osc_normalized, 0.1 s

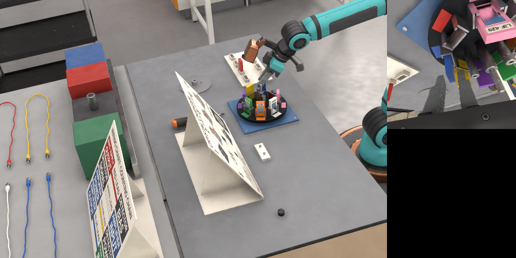R 556 62 959, 55 -6 -83, 11 99 0, 21. Camera 632 1678 2041, 10 -78 -62, -99 -3 -12

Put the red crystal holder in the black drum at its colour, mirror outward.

[0.014, -0.035, 0.046, 0.000, 0.001, -0.014, 0.62]
